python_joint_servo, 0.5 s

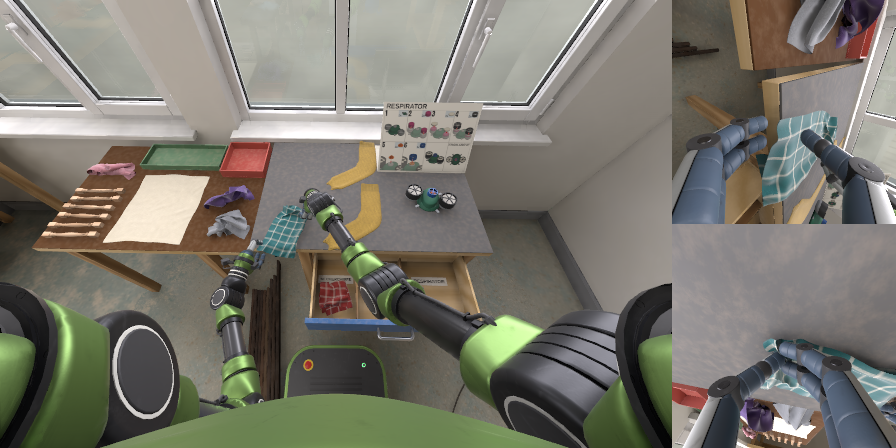R joints -29 30 55 -10 -30 -143, 679 134 788, 18 37 -91, -98 -6 -21, 0, tips 0 -8 145, 12 4 146, -12 3 147. L joints 27 -18 93 110 -40 65, 513 293 774, 77 -14 -63, 62 -11 78, 36, tips 0 27 145, 12 -26 146, -12 -26 146. Torso joints 609. Base. Head 0 57. Camera 103 1 1601, 54 0 -84, 0 -100 0
right.servo_j([-0.503, 0.521, 0.966, -0.176, -0.524, -2.496])
right.gripper.move(0.000)
right.move_thumb(0.000, -0.008, 0.145)
right.move_index(0.012, 0.004, 0.146)
right.move_middle(-0.012, 0.003, 0.147)
left.servo_j([0.471, -0.310, 1.628, 1.924, -0.700, 1.138])
left.gripper.move(0.036)
left.move_thumb(0.000, 0.027, 0.145)
left.move_index(0.012, -0.026, 0.146)
left.move_middle(-0.012, -0.026, 0.146)
torso.move(0.609)
base.move(0.000, 0.000, 0.000)
head.move(0.002, 0.999)

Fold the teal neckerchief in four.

right.move_thumb(0.000, 0.003, 0.140)
right.move_index(0.012, -0.005, 0.142)
right.move_middle(-0.012, -0.006, 0.142)
left.servo_j([0.461, -0.304, 1.602, 1.976, -0.692, 1.087])
